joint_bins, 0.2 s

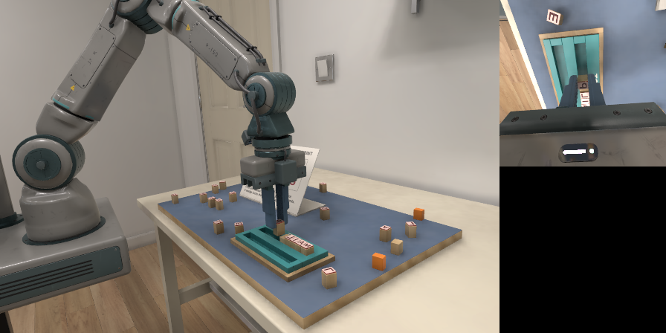R joints 13 33 -40 107 28 50 19, 408 -336 71, 1 1 -100, 100 6 1, 16. Torso joints 421. Base. Camera 109 -812 299, 46 86 -22, 87 -48 -7

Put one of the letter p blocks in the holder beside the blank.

128 128 128 128 128 128 128 0 128 128 128 128
